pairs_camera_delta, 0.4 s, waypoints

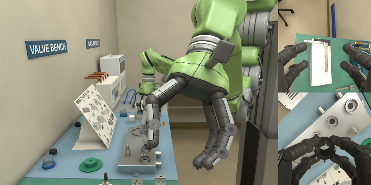R 40 94 1017, -2 98 18, -68 12 -72, 13, tips 19 -14 146, 18 16 146, -18 17 146, -18 -16 146. L 54 80 301, -34 89 -32, -94 -35 2, 61, tips 18 39 146, 18 -38 147, -18 -38 147, -18 39 147. Base. Camera 1407, -3 -97 -25

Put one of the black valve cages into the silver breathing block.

R: position x=-4 y=+1 z=+3 rotation rx=-0.2 ry=+0.1 rz=-0.2 grip=-13 thumb thumb_x=+0 thumb_y=+8 thumb_z=-3 index index_x=+0 index_y=-12 index_z=-5 middle middle_x=+0 middle_y=-11 middle_z=-4 ring ring_x=+0 ring_y=+12 ring_z=-5 | L: position x=-5 y=-1 z=+3 rotation rx=-0.2 ry=+0.0 rz=-0.3 grip=+1 thumb thumb_x=+0 thumb_y=+0 thumb_z=+0 index index_x=+0 index_y=+0 index_z=+0 middle middle_x=+0 middle_y=+0 middle_z=+0 ring ring_x=+0 ring_y=-1 ring_z=+0 | base forward=+1 left=-1 turn_left=+0.0
